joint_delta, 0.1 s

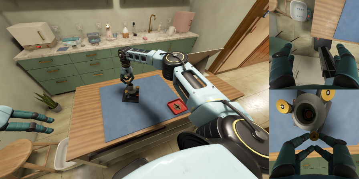R joints 94 26 -106 51 -78 82 128, 618 -239 117, 0 0 -100, 26 97 0, 18, tips 19 -17 131, 19 17 131, -19 6 127, -19 -6 127. L joints 131 63 -104 125 -62 98 -27, 352 213 296, 0 0 -100, 0 -100 0, 112, tips 19 66 131, 19 -66 131, -19 -66 131, -19 66 131. Torso joints 739. Base. Head -28 47. Camera 125 -38 579, 60 -33 -73, -47 -88 0

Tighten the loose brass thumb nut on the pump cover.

R508521487524508493803485t500513495i500482492m500492496r500507496 B500500500 E501500
